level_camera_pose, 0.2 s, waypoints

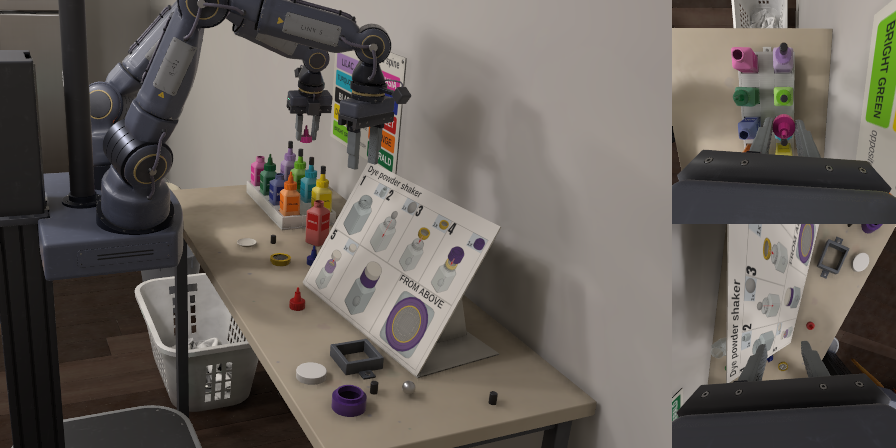R 78 430 1486, 0 100 0, -68 0 -73, 49. L -49 539 2068, -6 98 18, 95 0 31, 31. Base. Camera 1582, 2 36 93, 100 -6 0
R520608622500600500432500427049 L488635767494598518595500531031 B500500500

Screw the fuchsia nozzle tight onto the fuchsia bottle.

L475635775487598514572500569000
